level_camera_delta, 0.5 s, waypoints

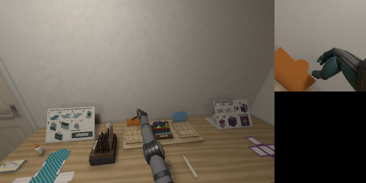R 11 575 773, -5 89 45, -11 -45 88, 29, tips 13 18 105, 18 60 105, 3 60 105. Base. Camera 742, 0 38 92, 100 0 0

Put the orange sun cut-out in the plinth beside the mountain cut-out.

R502500500500500500501t500500500m500500500 B500538500
